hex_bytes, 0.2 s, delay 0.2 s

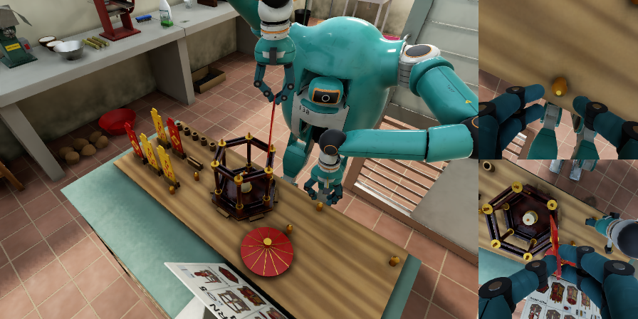R 81 355 586, 7 100 -2, 98 -7 -19, 0, tips 0 -8 145, 12 8 146, -12 8 146. L 253 697 529, 7 100 -1, -95 7 29, 29, tips 0 24 145, 12 -22 146, -12 -22 147. Base. Camera 776, -2 70 71, 100 2 0

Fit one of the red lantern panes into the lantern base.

82C8328598028037E8FFF800800800800800800800800800800800800800800800C4A800800800800800800800800800800800800
